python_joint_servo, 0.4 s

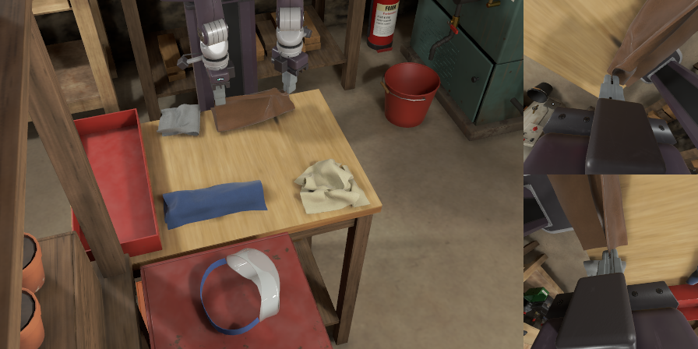R joints -14 49 15 106 -1 11 -76, 409 -103 895, -1 0 -100, 100 1 -1, 2. L joints -14 35 41 89 -1 16 -44, 412 100 897, 0 1 -100, -86 -51 -1, 2. Torso joints 811. Base. Camera 1597 -250 1874, -66 14 -74, 24 97 -3
right.servo_j([-0.244, 0.852, 0.253, 1.857, -0.014, 0.187, -1.328])
right.gripper.move(0.002)
left.servo_j([-0.251, 0.603, 0.710, 1.548, -0.023, 0.276, -0.763])
left.gripper.move(0.002)
torso.move(0.811)
base.move(0.000, 0.000, 0.000)

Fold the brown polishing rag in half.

right.servo_j([-0.268, 0.863, 0.332, 1.914, -0.052, 0.043, -1.267])
right.gripper.move(0.001)
left.servo_j([-0.277, 0.604, 0.793, 1.605, -0.033, 0.138, -0.690])
